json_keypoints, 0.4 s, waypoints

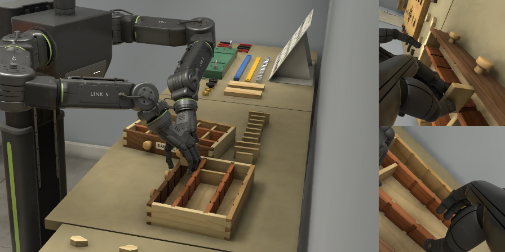R 588 -197 115, 1 1 -100, 95 30 1, 39, tips 13 14 104, 18 65 106, 3 65 105, -10 65 103, -23 67 91. L 548 -81 90, 39 8 -92, -20 98 0, 3, tips 14 -29 105, 20 -45 106, 6 -45 105, -9 -36 47, -18 -35 43. Base. Camera 1194 -1267 720, -45 81 -38, 87 50 4
{"right": {"points": [587.0, -198.1, 234.8, 560.1, -205.6, 114.5, 616.0, -187.9, 115.2], "thumb": [12.5, 13.6, 104.3], "index": [17.8, 64.8, 105.6], "middle": [2.9, 65.0, 105.4], "ring": [-10.5, 65.5, 102.6], "little": [-23.0, 67.1, 91.3]}, "left": {"points": [500.8, -90.1, 199.7, 545.6, -69.5, 89.7, 550.2, -92.0, 89.8], "thumb": [13.9, -29.4, 104.8], "index": [20.3, -45.1, 106.1], "middle": [5.7, -45.1, 105.2], "ring": [-8.6, -35.9, 46.6], "little": [-18.2, -34.7, 42.9]}, "base": [0.0, 0.0, 0.000]}

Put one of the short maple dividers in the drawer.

{"right": {"points": [586.9, -197.7, 234.7, 560.1, -205.4, 114.4, 615.9, -187.7, 115.1], "thumb": [12.4, 13.8, 104.3], "index": [17.8, 65.1, 105.6], "middle": [2.9, 64.1, 105.4], "ring": [-10.4, 65.5, 102.5]}, "left": {"points": [512.1, -87.8, 199.1, 546.3, -71.0, 84.9, 550.3, -90.6, 85.0], "thumb": [15.4, -45.4, 98.8], "index": [18.2, -36.6, 102.3], "middle": [4.6, -38.4, 102.1], "ring": [-8.7, -36.2, 46.3], "little": [-17.8, -34.7, 42.9]}, "base": [0.0, -0.1, 0.000]}
